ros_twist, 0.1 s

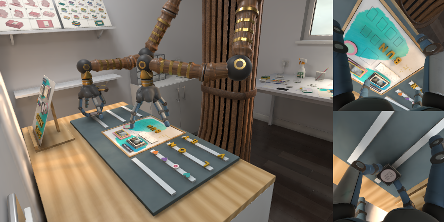R 698 -370 56, 0 0 -100, 100 0 0, 55, tips 0 -37 179, 134 0 166, 0 37 179, -134 0 167. L 530 21 81, 0 0 -100, -100 1 0, 194, tips 0 107 180, 145 0 159, 0 -107 180, -145 0 158. Base. Camera 1046 874 505, -55 -75 -36, -79 60 -6

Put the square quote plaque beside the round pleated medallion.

right_twist: {linear: {x: 0.000, y: 0.000, z: 0.000}, angular: {x: 0.00, y: 0.00, z: 0.00}}
right_gripper: {position: 0.040}
right_thumb: {thumb_x: 0.000, thumb_y: 0.000, thumb_z: 0.000}
right_index: {index_x: 0.000, index_y: 0.000, index_z: 0.000}
right_middle: {middle_x: 0.000, middle_y: 0.000, middle_z: 0.000}
right_ring: {ring_x: 0.000, ring_y: 0.000, ring_z: 0.000}
left_twist: {linear: {x: 0.000, y: 0.000, z: 0.000}, angular: {x: 0.00, y: 0.00, z: 0.00}}
left_gripper: {position: 0.195}
left_thumb: {thumb_x: 0.000, thumb_y: 0.000, thumb_z: 0.000}
left_index: {index_x: 0.000, index_y: 0.000, index_z: 0.000}
left_middle: {middle_x: 0.000, middle_y: 0.000, middle_z: 0.000}
left_ring: {ring_x: 0.000, ring_y: 0.000, ring_z: 0.000}
cmd_vel: {linear: {x: 0.000, y: 0.000}, angular: {z: 0.00}}
